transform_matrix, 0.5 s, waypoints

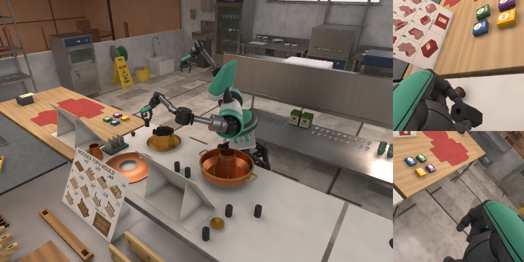R 449 -260 417, 1 0 -100, 97 -25 1, 28, tips 15 17 124, 15 77 125, 7 43 74, -10 40 66, -21 39 60. L 700 31 123, 2 0 -100, -100 -9 -2, 14, tips 15 -26 124, 15 -66 125, 7 -44 66, -10 -40 59, -21 -40 53. Base. Camera 72 1696 981, 13 -87 -48, -99 -15 0
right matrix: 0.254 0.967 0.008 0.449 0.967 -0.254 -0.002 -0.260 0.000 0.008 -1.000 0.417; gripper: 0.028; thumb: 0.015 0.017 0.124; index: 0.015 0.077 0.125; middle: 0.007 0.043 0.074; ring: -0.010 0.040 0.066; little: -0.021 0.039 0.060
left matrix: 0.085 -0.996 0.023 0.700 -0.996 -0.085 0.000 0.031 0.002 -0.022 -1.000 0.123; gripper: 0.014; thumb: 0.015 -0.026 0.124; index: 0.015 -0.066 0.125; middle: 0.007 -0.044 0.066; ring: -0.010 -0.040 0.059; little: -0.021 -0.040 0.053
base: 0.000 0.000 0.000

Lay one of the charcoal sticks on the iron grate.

right matrix: 0.254 0.967 0.008 0.449 0.967 -0.254 -0.003 -0.260 -0.001 0.008 -1.000 0.417; gripper: 0.029; index: 0.015 0.076 0.125; ring: -0.010 0.040 0.065; little: -0.021 0.039 0.059
left matrix: 0.367 -0.930 0.008 0.616 -0.930 -0.366 0.007 0.098 -0.004 -0.010 -1.000 0.189; gripper: 0.000; thumb: 0.017 -0.040 0.121; index: 0.017 -0.053 0.121; middle: 0.007 -0.045 0.063; ring: -0.011 -0.042 0.056; little: -0.021 -0.041 0.051
